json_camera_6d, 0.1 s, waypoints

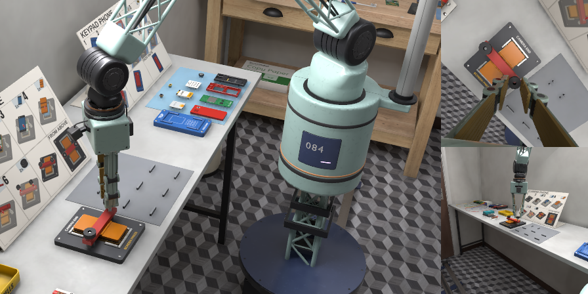R -273 115 1506, -6 82 57, -40 -54 74, 29. Camera 1051, 7 -82 -56
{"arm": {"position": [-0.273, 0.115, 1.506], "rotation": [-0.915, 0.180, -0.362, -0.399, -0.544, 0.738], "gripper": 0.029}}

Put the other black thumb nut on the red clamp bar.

{"arm": {"position": [-0.273, 0.115, 1.506], "rotation": [-0.915, 0.179, -0.362, -0.399, -0.543, 0.739], "gripper": 0.020}}
